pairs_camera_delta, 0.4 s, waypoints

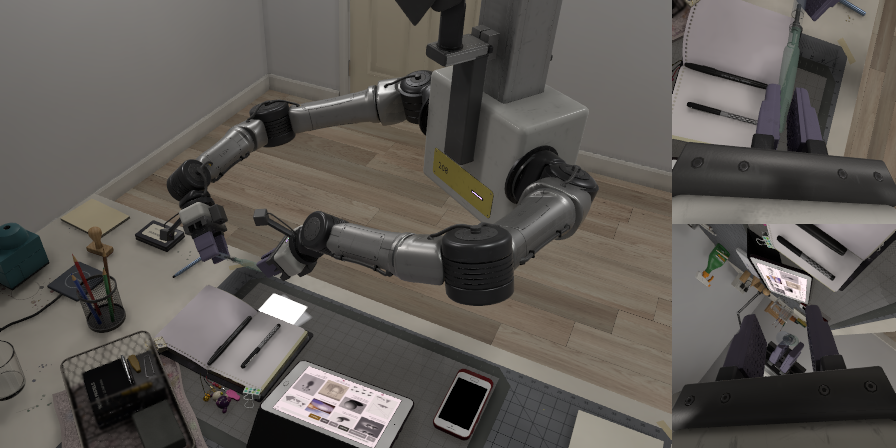R -251 63 1345, 37 89 -26, 29 15 94, 40. L -134 82 1295, -68 36 64, 37 -58 73, 11. Base. Camera 1037, -1 -79 -62

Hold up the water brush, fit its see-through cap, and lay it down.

R: position x=-2 y=-9 z=+2 rotation rx=+0.0 ry=+0.0 rz=+0.0 grip=+1 | L: position x=+0 y=+0 z=+0 rotation rx=+0.0 ry=-0.2 rz=-0.2 grip=-11 | base forward=+0 left=+0 turn_left=+0.0
